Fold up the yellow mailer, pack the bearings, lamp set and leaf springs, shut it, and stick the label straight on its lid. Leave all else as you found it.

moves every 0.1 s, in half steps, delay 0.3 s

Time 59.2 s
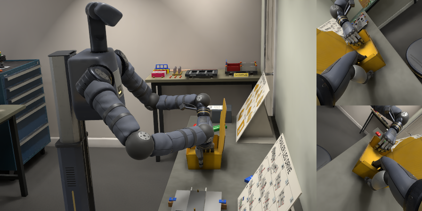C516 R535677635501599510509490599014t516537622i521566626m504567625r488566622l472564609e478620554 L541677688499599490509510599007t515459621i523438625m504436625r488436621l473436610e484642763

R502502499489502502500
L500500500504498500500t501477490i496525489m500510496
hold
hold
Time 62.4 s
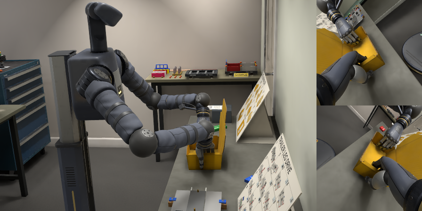C516 R535678634500600500509500600008t516540621i520562624m504563624r488563621l473562609e481619555 L540678688500600500509500600004t515459621i522441625m504440624r488439620l473439609e486641761

Rt500501499 Li498517493l500503499
hold
R500502500 L500500500
Rt500503499
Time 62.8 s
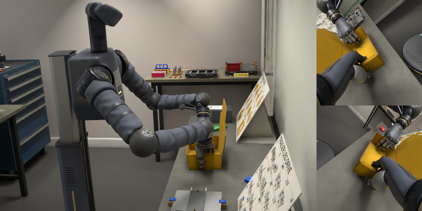C516 R535678634500600500509500600014t515536622i520565625m504565625r488564621l473564609e481619555 L540678687500600500510500600003t515459621i522441625m505440624r488439620l473440610e486641761

R500504500t501506499i500496499m500498500r500496500l500499500
Rt502519493i500488496m500494498 Lm500509496l499502499
R499502498t504531485i500482494m500491497
Rr500495499
Ri499485494m500493497r500495498l500499500
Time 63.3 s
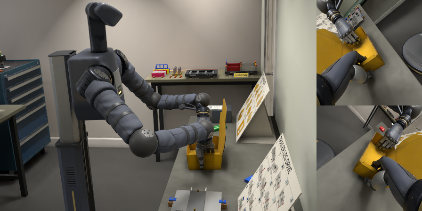C516 R535678634500600500509500600015t515535622i520565625m504565624r488565621l473564609e481619555 L540678687500600500510500600003t515459621i521441625m505440624r488439620l472441609e486641761

Rt504525487i499484494m500492497r500495498l500498500
R499498503
R501498502
R500498500t504526487
